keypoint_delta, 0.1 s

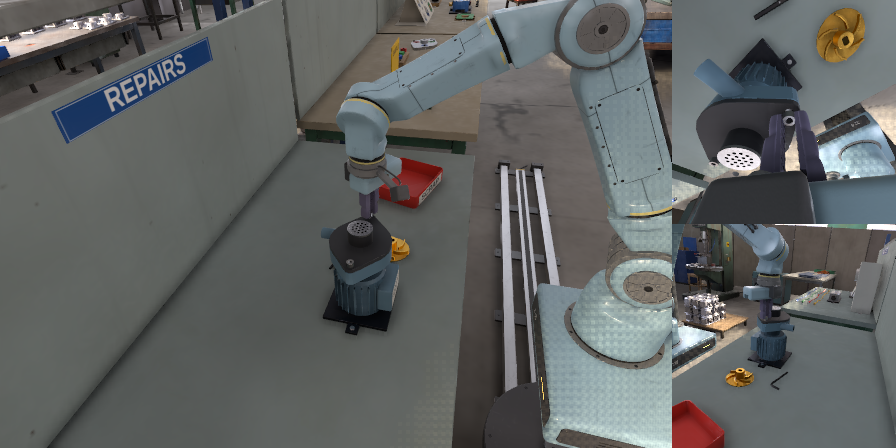R 35 461 644, 0 100 -1, 70 1 71, 11. Camera 648, -3 61 79, 100 6 0

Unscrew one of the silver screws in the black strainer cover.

R503500499512500498485500504
